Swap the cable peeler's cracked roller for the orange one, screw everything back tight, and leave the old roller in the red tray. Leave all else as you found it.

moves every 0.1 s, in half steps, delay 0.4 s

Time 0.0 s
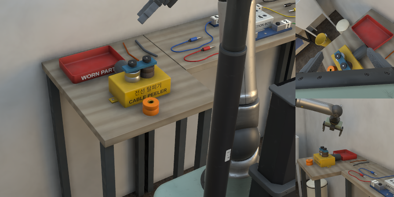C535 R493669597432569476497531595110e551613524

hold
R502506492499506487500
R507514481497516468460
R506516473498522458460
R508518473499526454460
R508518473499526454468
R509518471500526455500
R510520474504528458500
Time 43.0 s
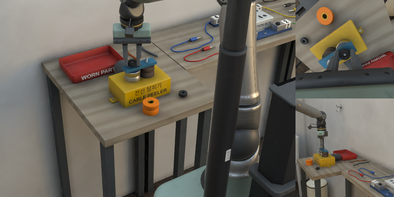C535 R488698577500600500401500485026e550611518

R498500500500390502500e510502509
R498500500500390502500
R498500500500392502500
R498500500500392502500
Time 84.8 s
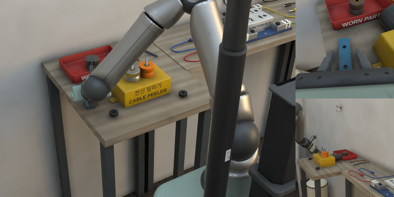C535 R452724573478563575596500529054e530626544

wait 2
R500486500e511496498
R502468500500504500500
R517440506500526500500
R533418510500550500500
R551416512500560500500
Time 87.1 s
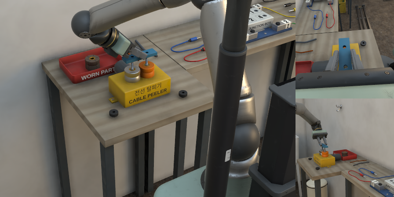C535 R496692582567563540552500414029e537620537

R500512500
R498516500
R498516500
R500510500
hold
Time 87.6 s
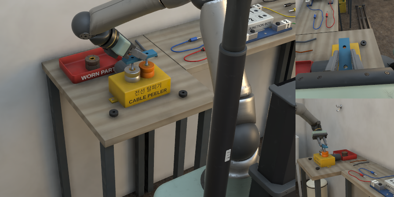C535 R496693582566563540552500414029e537620537

R500500500
hold
R500500500
R500508500
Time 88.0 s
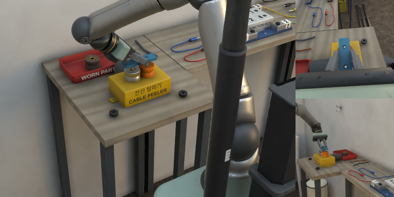C535 R495696582567563540552500415029e536621538

R500516500
R500516500
R500512500
R500508500
R500504500500500500517
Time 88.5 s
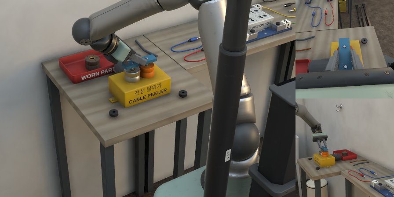C535 R496698582566563540552500415029e536621539

hold
hold
hold
hold
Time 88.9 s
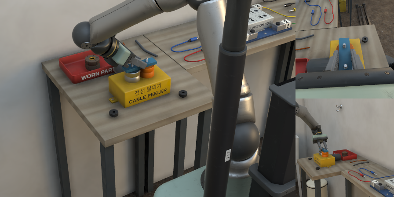C535 R496700582566563540552500415030e535622540

hold
R500476500
R499454498496498501500
R490448483478486507500
R479456468460474513497
R469482447453466518500e538478470
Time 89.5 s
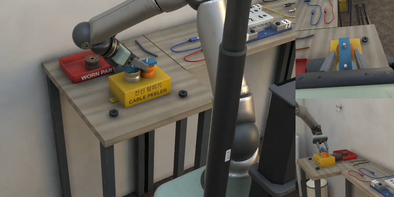C535 R496700582567563540552500415046e535622540

R461512437454462520500e531486481
R460530433456460520500
R460534433458458523500
R460538437461458526500
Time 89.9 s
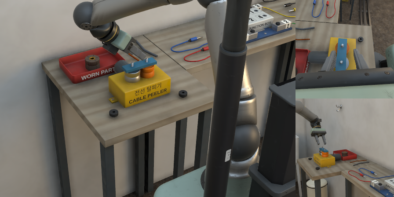C535 R492690577556575534564487424043e540618533

R461542437465456527500
R464550444467454527500e530502511
R470556454470454530500e534508531
R478556470475460527500
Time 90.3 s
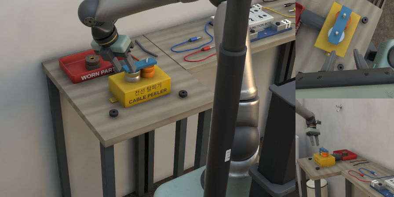C535 R483696562534592521586479454043e547615529

R486550480482468523500
R494542492490482514500
R499528498497494505500
R500514498
